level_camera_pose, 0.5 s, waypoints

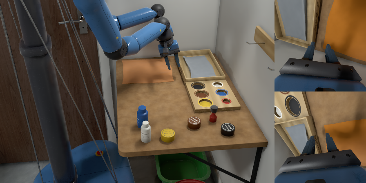R 151 780 1445, 27 96 2, -96 27 -5, 37. L 141 780 1636, 27 96 2, -96 27 -5, 38. Base. Camera 862, -2 54 84, 100 4 0
R538695611527596502404527495037 L535695659527596502404527495038 B500500500

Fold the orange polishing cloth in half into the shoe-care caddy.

R510701613504600501400504496043 L508701660504600500400504497046
